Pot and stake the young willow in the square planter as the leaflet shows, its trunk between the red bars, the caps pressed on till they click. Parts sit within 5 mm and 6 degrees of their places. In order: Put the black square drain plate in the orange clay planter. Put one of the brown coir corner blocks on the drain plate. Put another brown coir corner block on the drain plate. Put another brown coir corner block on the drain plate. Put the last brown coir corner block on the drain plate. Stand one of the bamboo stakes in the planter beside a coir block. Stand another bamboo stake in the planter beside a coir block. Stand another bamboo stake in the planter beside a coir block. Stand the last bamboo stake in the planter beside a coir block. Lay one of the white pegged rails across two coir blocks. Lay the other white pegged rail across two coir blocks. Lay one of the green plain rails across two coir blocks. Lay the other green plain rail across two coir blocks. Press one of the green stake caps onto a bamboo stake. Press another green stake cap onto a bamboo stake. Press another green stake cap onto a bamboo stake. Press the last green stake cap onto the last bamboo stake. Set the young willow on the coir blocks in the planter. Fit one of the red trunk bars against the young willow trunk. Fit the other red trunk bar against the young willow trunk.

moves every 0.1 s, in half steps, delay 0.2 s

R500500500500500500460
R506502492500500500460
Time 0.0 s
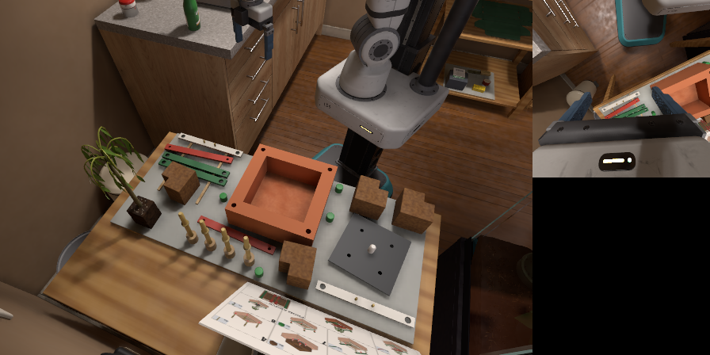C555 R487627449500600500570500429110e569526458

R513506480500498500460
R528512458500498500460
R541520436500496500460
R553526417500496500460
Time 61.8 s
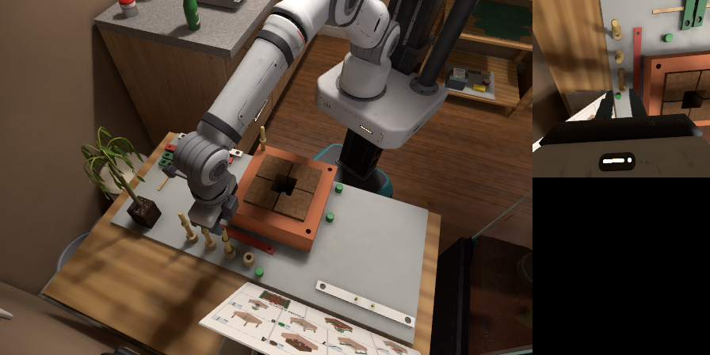C555 R472655326500600500537500593028e525565395

R502544501
R500540500
R498530499
R500522500
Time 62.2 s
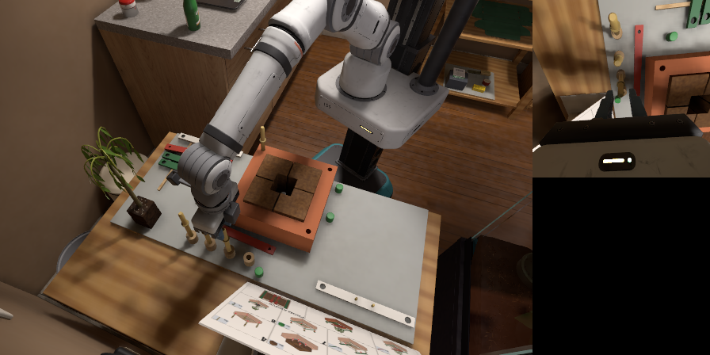C555 R472663326500600500537500593028e524568394

R502518501
hold
hold
hold
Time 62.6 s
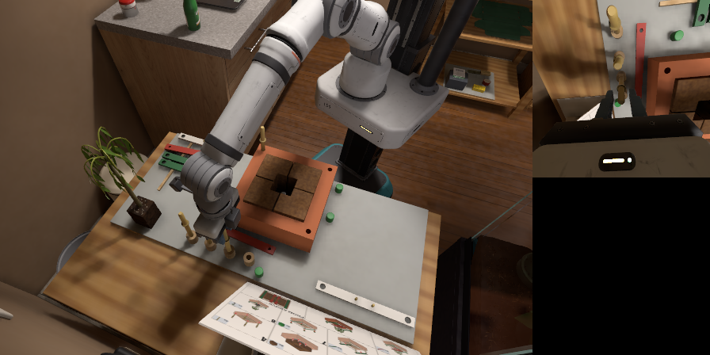C555 R472667326500600500537500593028e523569393

R500500500500500500472
R500500500
hold
hold
hold
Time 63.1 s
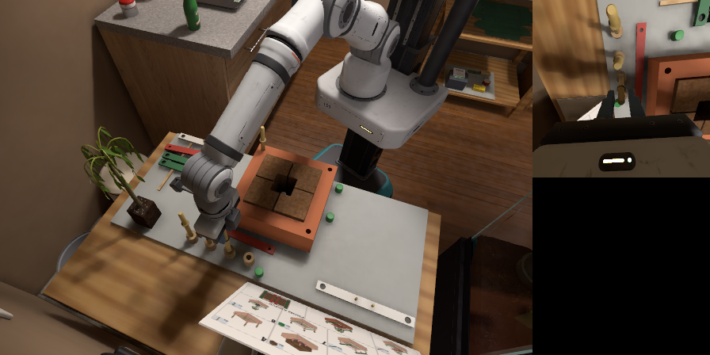C555 R472667326500600500537500593015e523569393

hold
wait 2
R500486500
R500472500
R500454500
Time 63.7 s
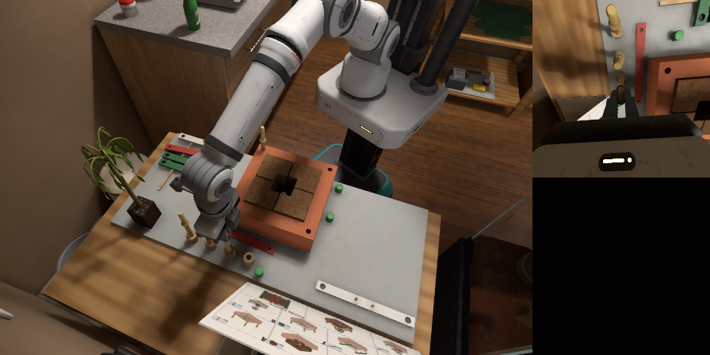C555 R472666326500600500537500593011e524569393

R500440503
R501422511
R503410522
R504414544
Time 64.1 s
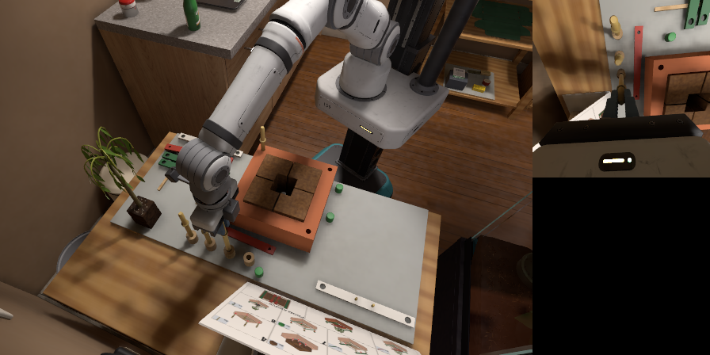C555 R472654327500600500537500593011e526564396

R507426565
R509446581
R510464587
R507496575
